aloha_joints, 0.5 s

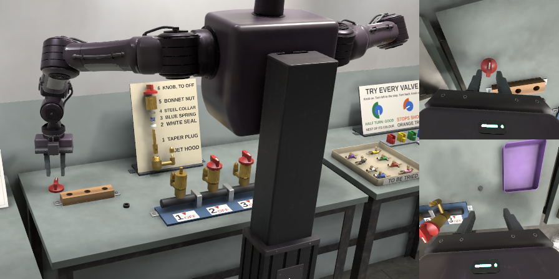R joints 96 74 -123 132 -68 -16 -36, 304 -276 156, 0 0 -100, 0 -100 0, 64. L joints 78 52 -113 64 -58 7 90, 512 431 63, 0 0 -100, -27 -96 0, 32. Torso joints 844. Base. Camera -1121 741 896, 82 -42 -40, -43 -90 6
[1.369, 0.903, -1.978, 1.113, -1.004, 0.126, 1.569, 0.29, 1.678, 1.294, -2.143, 2.298, -1.186, -0.285, -0.627, 0.58, 0.844, 0.000, 0.000, 0.000]

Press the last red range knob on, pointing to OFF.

[1.290, 0.850, -1.980, 1.029, -0.931, 0.137, 1.537, 0.29, 1.678, 1.294, -2.143, 2.299, -1.186, -0.286, -0.628, 0.58, 0.844, 0.000, 0.000, 0.000]
